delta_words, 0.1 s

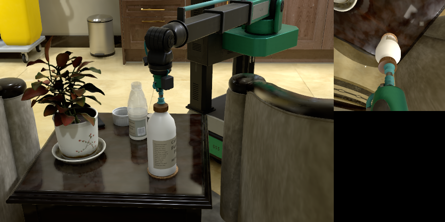R -25 496 1140, 0 100 0, 75 0 66, 40. Camera 1202, -1 42 91, 100 2 0

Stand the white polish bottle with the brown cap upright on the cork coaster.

R left 4 up 12 away 32
